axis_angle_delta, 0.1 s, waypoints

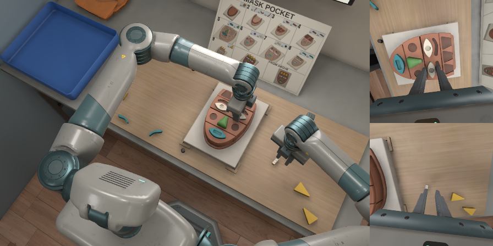R 506 -248 84, 0 0 -100, -25 -97 0, 25. L 573 -37 109, 0 0 -100, 100 -1 0, 32. Base. Camera 66 -211 1264, 30 26 -92, 51 -86 -8

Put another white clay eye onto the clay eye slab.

right position: 0.0 0.0 0.0
left position: -0.1 0.0 0.1; rotation: -0.42 -0.85 -0.31 0.3
base: 0.0 0.0 0.0
